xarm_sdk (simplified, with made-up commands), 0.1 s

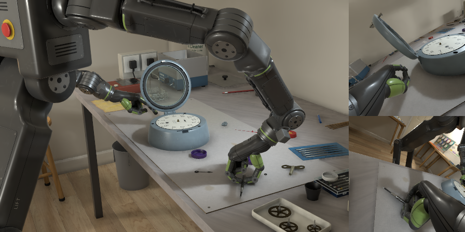R 270 -482 -2, -8 1 -100, -48 88 5, 0, tips 19 36 106, 19 52 108, 7 45 63, -10 43 56, -22 42 51. L 449 42 26, 15 -34 -93, -83 47 -31, 0, tips 33 -78 94, 29 -110 122, 5 -40 64, -10 -38 59, -22 -37 54. Base. Camera -638 -989 554, 74 59 -33, 61 -79 -4
right.set_servo_cartesian([269.5, -482.1, -2.3, 177.2, -3.7, -151.0])
right.set_gripper_position(0)
right.move_thumb(18.7, 36.5, 106.1)
right.move_index(19.5, 52.2, 107.8)
right.move_middle(6.7, 45.5, 62.6)
right.move_ring(-10.2, 42.9, 56.2)
right.move_little(-21.9, 41.9, 51.2)
left.set_servo_cartesian([448.6, 42.3, 26.1, -161.7, -12.1, -123.7])
left.set_gripper_position(0)
left.move_thumb(33.2, -77.9, 94.5)
left.move_index(29.0, -109.9, 121.6)
left.move_middle(5.1, -40.3, 64.0)
left.move_ring(-10.0, -37.6, 58.9)
left.move_little(-22.0, -37.4, 54.5)
base.move(0.0, 0.0, 0.0)

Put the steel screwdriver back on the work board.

right.set_servo_cartesian([269.6, -482.4, -3.7, 177.2, -3.7, -151.0])
right.move_thumb(18.0, 48.5, 101.0)
right.move_index(22.5, 37.2, 93.8)
right.move_ring(-10.7, 42.5, 55.6)
right.move_little(-21.2, 41.0, 51.9)
left.set_servo_cartesian([448.7, 42.3, 26.0, -161.7, -12.1, -123.7])
left.move_thumb(33.2, -77.9, 94.4)
left.move_index(28.9, -109.9, 121.7)
left.move_middle(5.1, -39.4, 64.8)
left.move_ring(-10.1, -37.9, 58.5)
left.move_little(-21.6, -37.4, 54.9)
